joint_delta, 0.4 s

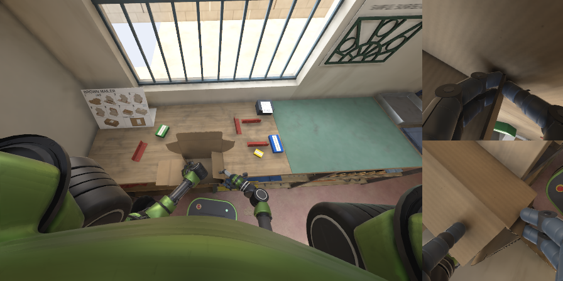R joints -4 -36 104 96 -48 82, 298 -43 94, 28 60 -75, -59 -51 -63, 63, tips 0 -40 145, 12 39 146, -12 41 147. L joints -31 -18 94 -35 -94 -1, 375 190 24, 59 19 -79, -59 76 -27, 0, tips 0 18 143, 12 4 143, -12 3 145. Torso joints 762. Base. Camera 90 6 949, 47 6 -88, 12 -99 0

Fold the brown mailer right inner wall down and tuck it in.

R438569524244465721501t500499501i500500500m500499500 L505505476505517501500t500490497i500507498m500509495 T499 B500500500
